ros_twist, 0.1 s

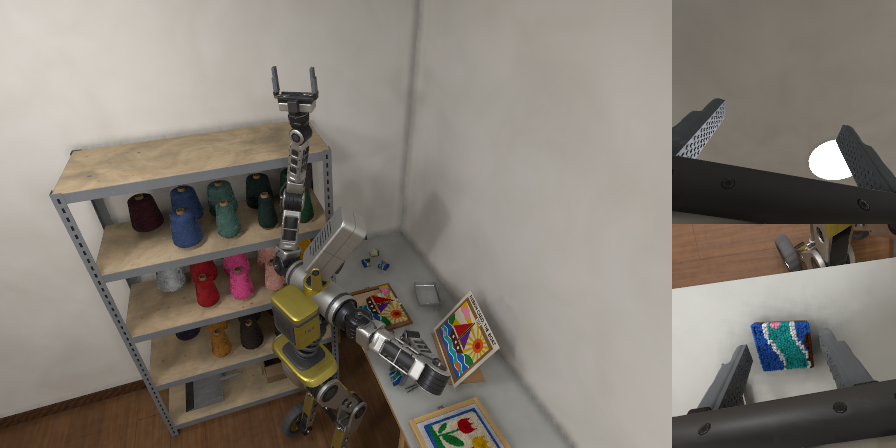R 193 -298 26, -21 7 -97, 29 96 1, 66. L 111 142 1155, -8 -5 100, -58 81 -1, 110. Base. Camera -604 -904 1473, 52 63 -58, 76 -65 -3

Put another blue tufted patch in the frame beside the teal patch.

right_twist: {linear: {x: 0.000, y: 0.000, z: 0.000}, angular: {x: -0.02, y: 0.01, z: 0.02}}
right_gripper: {position: 0.066}
left_twist: {linear: {x: 0.000, y: 0.000, z: 0.000}, angular: {x: 0.00, y: 0.00, z: 0.00}}
left_gripper: {position: 0.110}
cmd_vel: {linear: {x: 0.000, y: 0.000}, angular: {z: 0.00}}
